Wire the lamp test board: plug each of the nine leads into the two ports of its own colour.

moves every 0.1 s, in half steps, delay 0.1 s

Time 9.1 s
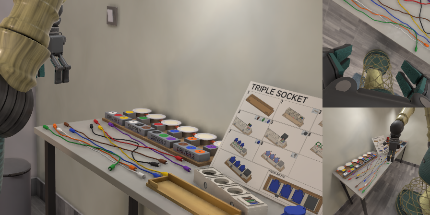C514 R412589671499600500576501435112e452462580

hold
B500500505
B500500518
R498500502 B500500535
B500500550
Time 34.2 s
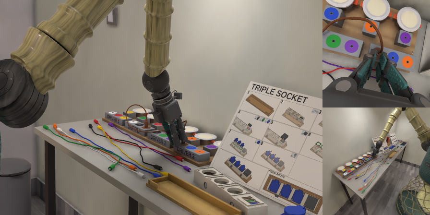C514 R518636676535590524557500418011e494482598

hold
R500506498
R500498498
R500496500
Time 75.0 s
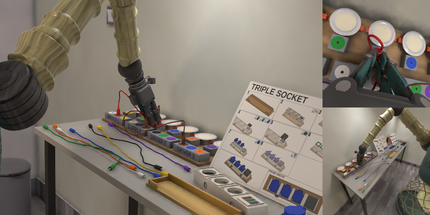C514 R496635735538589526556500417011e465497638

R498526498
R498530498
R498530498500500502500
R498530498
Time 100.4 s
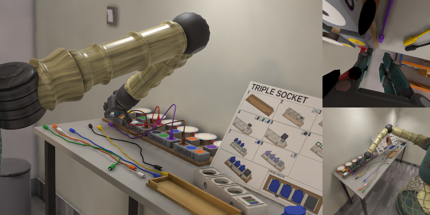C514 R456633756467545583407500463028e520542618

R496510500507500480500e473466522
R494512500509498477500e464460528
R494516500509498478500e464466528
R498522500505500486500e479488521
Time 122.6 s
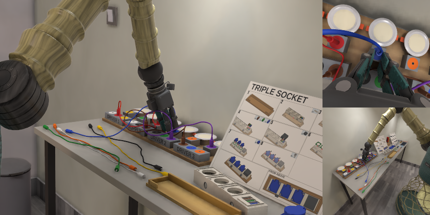C514 R512636714533592523557500418027e474490627

R498498500
R496492498
R496480496
R492466494
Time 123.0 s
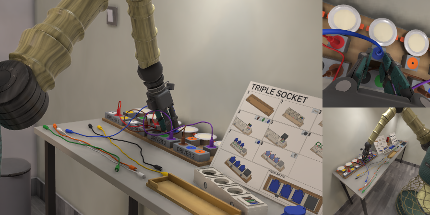C514 R512635714533592523557500418028e473490626

R488454491500500502500
R484436491500500508500e536472440
R485420489497502516500e567476418
R487406487495504524500e590488401
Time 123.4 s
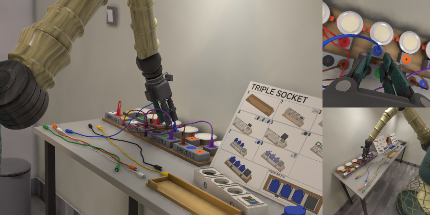C514 R509625713531592523557501418028e476484618

R484398491494506532500e596502399
R484396493494506536500e587512411
R478402497494508534500e568516430
R454422505494508534500e544516458
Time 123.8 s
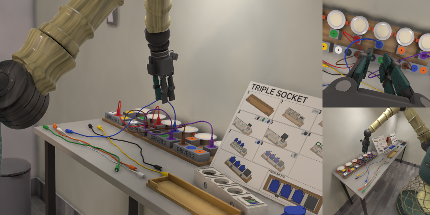C514 R506604710512598518552509415028e494483598

R427444514496510534500e525516485
R409468519496512534500e516516503
R405484519496512534500e513520513
R405496521496512534500e513524519
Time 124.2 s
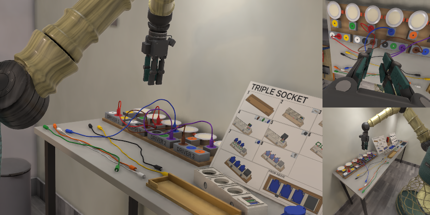C514 R493591712490598515543518411028e500486593

R405502521496514534500e515526521
R403508520496516534500e515528521
R403510520496516532500e515528523
R405512521496516532500e513530523
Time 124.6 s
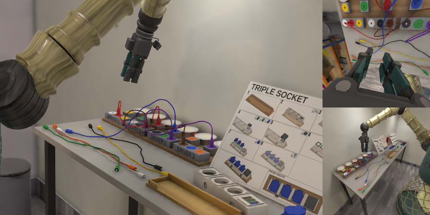C514 R472590717468594514528524407028e502490597

R407514521498518532500e513530523
R409518521498518530500e515534523
R409520521498520530500
R409524521496520530500
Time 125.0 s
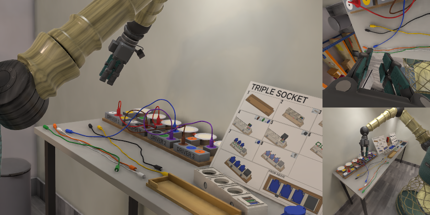C514 R452593721450585517511526404028e504496603

R409530519496520530500
R413536519498522530500
R417546517498522530500
R429558516496522528500e530574532
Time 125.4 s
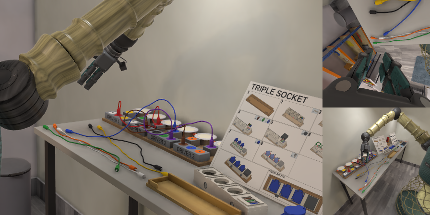C514 R433599725437574524491524403028e505503609

R439572515496522528500e536588530
R457584510498524528500e545602523
R476592505498524528500
R492592504496524528500
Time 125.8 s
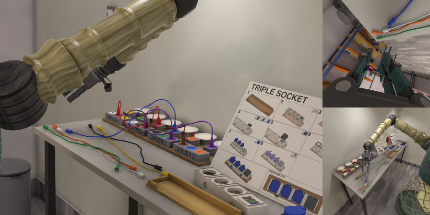C514 R420613728428561533472517406028e512520616

R500586500497524526500
R504572500497524526500
R504556500497524524500
R504540500497520520500
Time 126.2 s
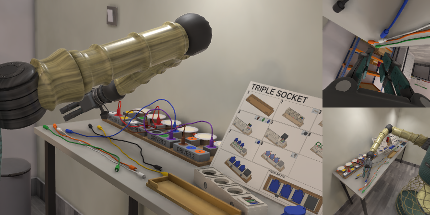C514 R419631729424548544453507412028e522545616

R502524498497514514500
R502510498500508508500
hold
hold
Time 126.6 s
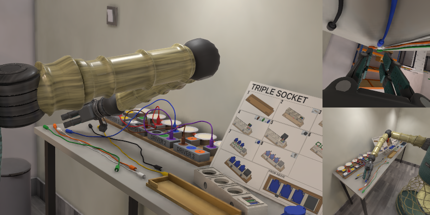C514 R420636729425541552444500417028e527560612

hold
R502510502500500500490
R504518504
R502522502
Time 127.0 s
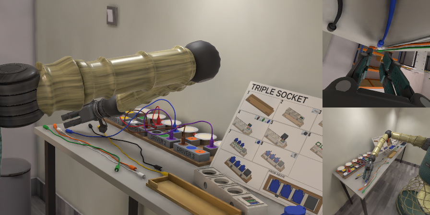C514 R421637729425540552443500418028e528561612

R500522500
R498516500
R500512500
hold
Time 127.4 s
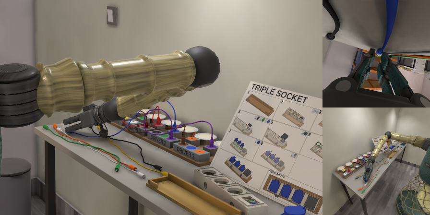C514 R421642729425540552443500418018e528564612

hold
hold
R498500500498500498482
hold
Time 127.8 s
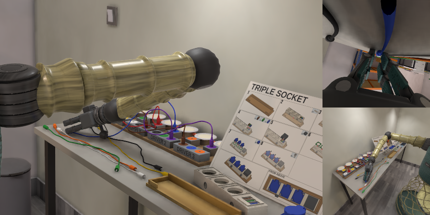C514 R421643729425540552443500418018e528565612

R498500500500500500500
hold
hold
hold
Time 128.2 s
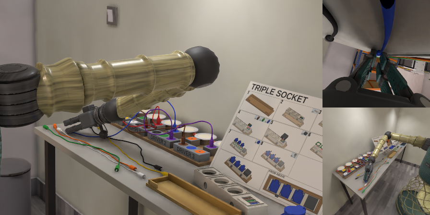C514 R421643729425541552443500418011e528564613

R500492500
R500482500
R500466500500494494500
R502448500503488488500e486426507
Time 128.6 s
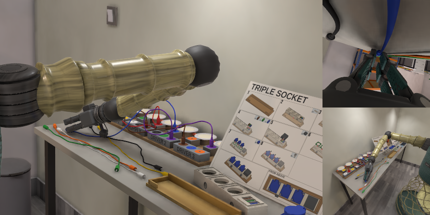C514 R421641729425541552443500418011e528563612

R510432497503482482500e482400501
R521422491503478476500e476382495
R541422480503476474500e475374483
R560430469504474472500e480384469
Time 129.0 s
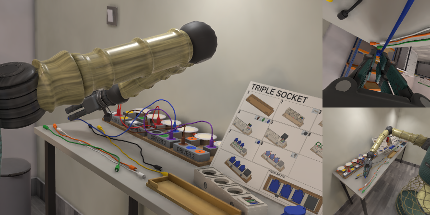C514 R424628728424548544454509412011e524544612

R572446460504474472500e488404457
R583462453504474472500e493420453
R587474451502474470500e495434454
R587480451502476470500
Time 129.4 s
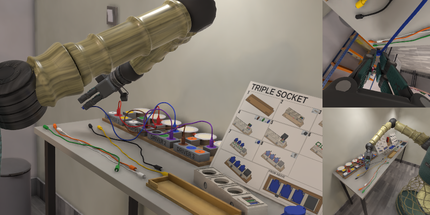C514 R438616720428562533474519405011e522523603

R585484449502476470500
R585486447502476470500
R585488447502478468500
R583490447502478468500e493454455
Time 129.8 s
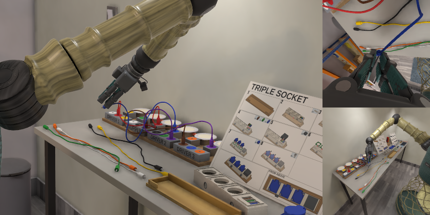C514 R457612709438575523495525403011e521512593

R583492447502478466500e493460455
R585494447502480466500
R583494447502480466500
R581494447502480466500
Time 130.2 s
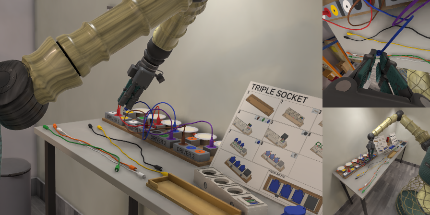C514 R476610698455588517516526405011e520504583

R581496445502482466500e487460455
R581498445502484466500e487462455
R583500445502484464500e480460457
R583500445504486464500
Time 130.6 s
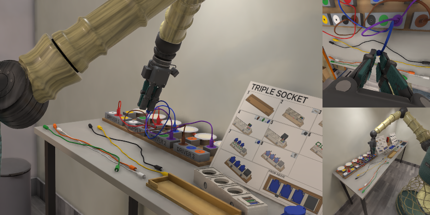C514 R493609686475596515534523409011e518495573

R581502445504486464500
R581504445502488462500e468452470
R575518448502490462500
R569534454504490462500
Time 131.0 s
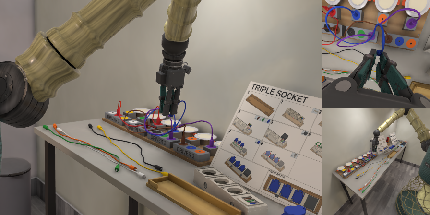C514 R512610674499599517548515413011e513487564

R548552469504492464500e435452554
R527568484504494466500e435464586
R514570493504496470500e436476604
R510562497505496476500e430482610
